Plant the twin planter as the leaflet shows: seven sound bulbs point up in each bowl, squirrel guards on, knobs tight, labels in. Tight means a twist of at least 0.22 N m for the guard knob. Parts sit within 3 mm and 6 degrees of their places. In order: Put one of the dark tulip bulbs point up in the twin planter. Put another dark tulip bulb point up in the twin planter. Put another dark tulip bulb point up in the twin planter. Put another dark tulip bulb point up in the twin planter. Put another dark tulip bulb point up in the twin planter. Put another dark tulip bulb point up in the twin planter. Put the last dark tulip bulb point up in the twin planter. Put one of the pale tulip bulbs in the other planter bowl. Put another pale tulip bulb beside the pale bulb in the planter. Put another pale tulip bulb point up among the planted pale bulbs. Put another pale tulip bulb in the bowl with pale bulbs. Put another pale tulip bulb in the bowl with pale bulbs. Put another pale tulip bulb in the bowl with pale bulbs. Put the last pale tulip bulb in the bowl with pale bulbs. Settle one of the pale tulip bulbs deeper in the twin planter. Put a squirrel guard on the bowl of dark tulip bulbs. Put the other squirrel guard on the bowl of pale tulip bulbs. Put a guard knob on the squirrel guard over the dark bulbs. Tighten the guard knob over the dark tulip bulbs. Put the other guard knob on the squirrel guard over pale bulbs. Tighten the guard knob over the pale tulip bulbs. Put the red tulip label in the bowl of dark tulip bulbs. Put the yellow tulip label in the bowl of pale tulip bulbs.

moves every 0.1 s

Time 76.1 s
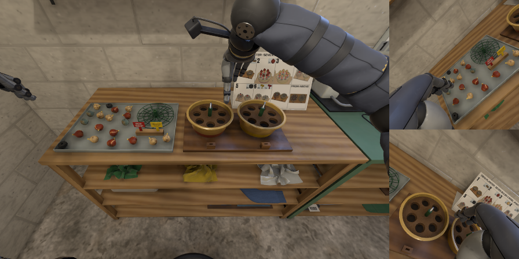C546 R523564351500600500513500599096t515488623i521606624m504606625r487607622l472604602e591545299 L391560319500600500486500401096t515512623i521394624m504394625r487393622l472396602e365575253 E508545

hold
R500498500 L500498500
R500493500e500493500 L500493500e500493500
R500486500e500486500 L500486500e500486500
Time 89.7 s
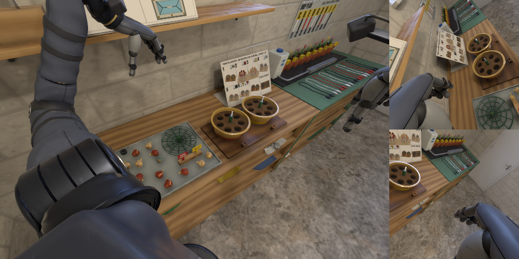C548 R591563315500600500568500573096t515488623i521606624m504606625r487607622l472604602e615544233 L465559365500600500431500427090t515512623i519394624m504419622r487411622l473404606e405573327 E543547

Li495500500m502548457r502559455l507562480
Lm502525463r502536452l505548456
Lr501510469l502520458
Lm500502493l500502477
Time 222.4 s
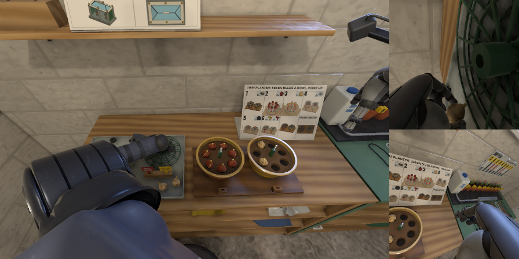C548 R591563314500600500568500573096t515488623i521606624m504606625r487607622l472604602e615544233 L422667363428565476532500405016t515476624i515433626m506457570r490460561l479461555e408611300 E543547

L513463500500500492500i501508498m500500497r500500497l500499498e489487503
L524460499500500488500t501491498i501509497m500500497l501499498e494491505
L537461497500499485500t501490498m500500497r500499498l501499498e503500506
L541466497500498485500t501489498i502510498m500500497r500499498l500499498
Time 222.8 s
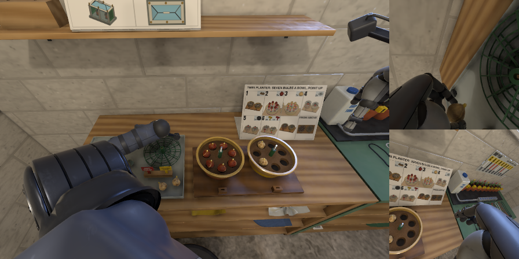C548 R591563315500600500568500573096t515488623i521606624m504606625r487607622l472604602e616544233 L435651363442578476532495405016t515476624i515434625m506457566r490459558l479459553e406608302 E543547

L537475498500498488500t501488497i502511497
L534482499500499490500m500499498r500499498e509497517
L538483498501499489500l500499499e499470536
L544480496501498487500m500499499r499499499e499456547
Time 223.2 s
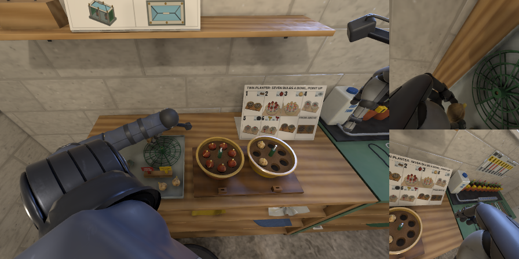C548 R591563315500600500568500573096t515488623i521606624m504606625r487607622l472604602e615544233 L452643362456587477532491406016t515475624i516434625m506456563r490458556l478458551e409605311 E543547

L550479495501497486500e508462545
L555480494502497485500e517475537
L557482494502498485500e523485531
L558484494503498485500e528491527
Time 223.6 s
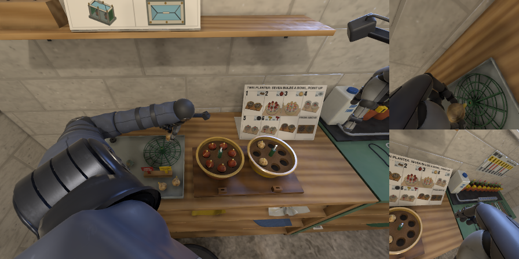C548 R591563315500600500568500573096t515488623i521606624m504606625r487607622l472604602e615544233 L476635359475594478532487406016t515475624i516434625m506455563r490458556l478458551e416593327 E543547

L558485494503499486500e531497524
L559487494504499486500e534503520
L560490494504499486500e536502519
L560491493505500486500e535496519
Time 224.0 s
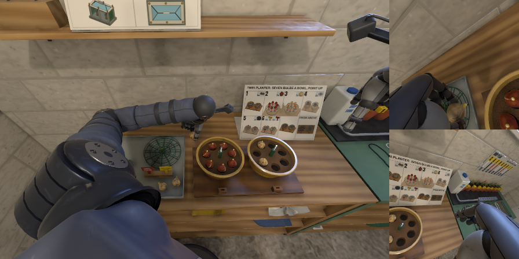C548 R591563314500600500568500573096t515488623i521606624m504606625r487607622l472604602e615544233 L502631357495599484531486406016t515475624i516434625m506455563r490458556l478458551e431593336 E543547

L559493493505501485500e536499514
L559494493506501485500e537509507
L559497493506501485500e539516502
L559499493507502485500
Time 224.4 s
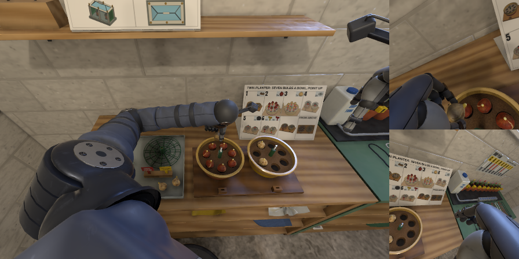C548 R591563315500600500568500573096t515488623i521606624m504606625r487607622l472604602e615544233 L528629354516599493526489404016t515475624i516434625m506455563r490458556l478458551e447596341 E543547

L559503493507503485500
L558506493507504484500
L557511494508505482500
L555517494509507481500
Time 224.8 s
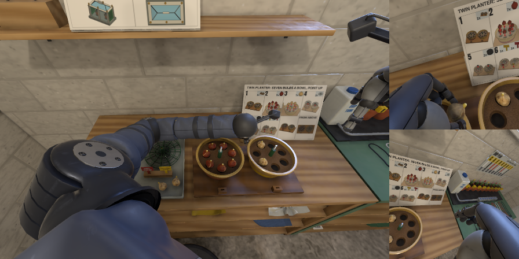C548 R591563315500600500568500573096t515488623i521606624m504606625r487607622l472604602e615544233 L554632352539592501518494402016t515475624i516434625m506455563r490458556l478458551e461603338 E543547

L549523495508507482500
L539528496506506483500
L527531497505505486500
L515530499503504489500
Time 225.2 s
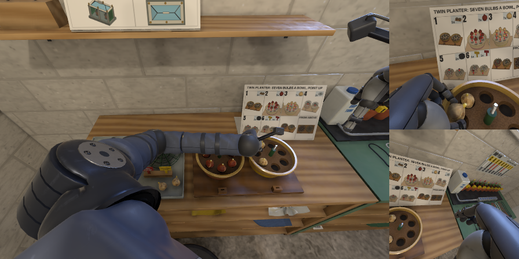C548 R591563315500600500568500573096t515488623i521606624m504606625r487607622l472604602e615544233 L571643350558581504508499400016t515475624i516434625m506455563r490458556l478458551e465611331 E543547

L506523500502503493500
L500512500501501497500
hold
hold
hold
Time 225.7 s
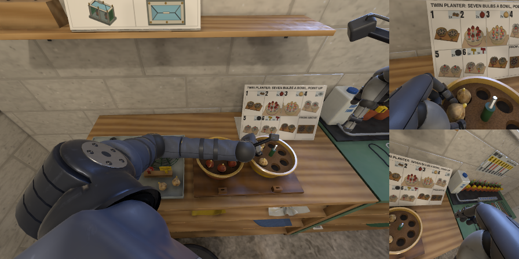C548 R591563315500600500568500573096t515488623i521606624m504606625r487607622l472604602e615544233 L572647350561579504507500400016t515475624i516434625m506455563r490458556l478458551e463614329 E543547

L500505502500503500500
L501510503500505500500
L500512502500504500500
L500511500
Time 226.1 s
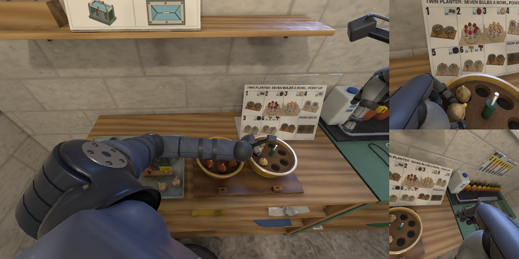C548 R591563315500600500568500573096t515488623i521606624m504606625r487607622l472604602e615544233 L572651351562579501502500400016t515475624i516434625m506455563r490458556l478458551e462614329 E543547

hold
L500502499
hold
hold
Lt502491498i501508498r500499500
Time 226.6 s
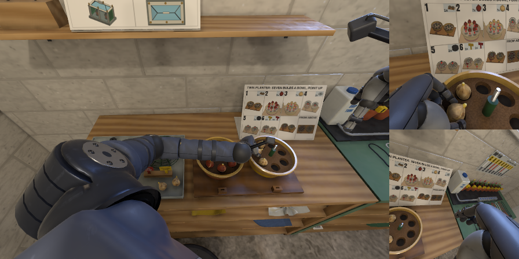C548 R591563315500600500568500573096t515488623i521606624m504606625r487607622l472604602e615544233 L572652351562579501502500400016t515475624i516434625m506455563r490458556l478458551e462615328 E543547

Lt500497500i500503500
Lt500501500i500499500r500501500
Lt499502500i500498500r500501500
Lt500503500i500497500
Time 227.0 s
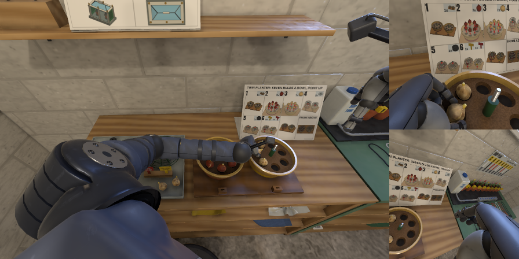C548 R591563315500600500568500573096t515488623i521606624m504606625r487607622l472604602e615544233 L572652351562579501502500400018t515477624i515432625m506455563r490458556l478458551e462615328 E543547

Lt500504500i500496500
Lt500503500i500495500m500501505r500501502l500501501
Lm500500506r500501506l501502505
Lm500500506r500501505l500502504
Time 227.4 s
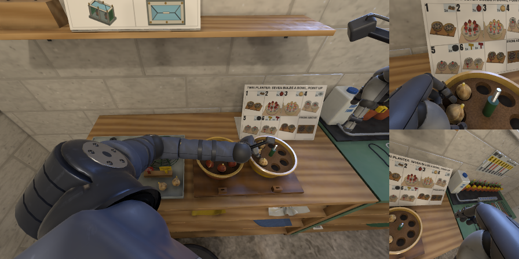C548 R591563315500600500568500573096t515488623i521606624m504606625r487607622l472604602e615544233 L572652351562579501502500400024t515480624i515427625m506456567r490459559l478459553e462615328 E543547

Lm500500506l501501506
L500500500500500501500r500500502
L501499500500500508500r500500502l501501502
L503498500500500515500r500500502l500500501e521491508
